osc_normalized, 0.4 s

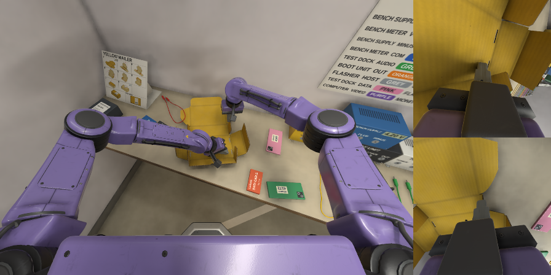R 647 -115 77, 12 1 -99, 9 -100 0, 0. L 491 -91 18, 23 -59 -77, 8 -78 62, 0. Base. Head 0 56. Camera 120 1 686, 56 0 -83, 0 -100 0

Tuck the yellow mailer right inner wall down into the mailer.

[-0.206, -0.023, 0.036, 0.001, 0.001, 0.011, 0.99, 0.000, 0.000, 0.000, 0.000, 0.000, 0.000, 1.00, 0.000, 0.000, 0.000, 0.000, 0.000]
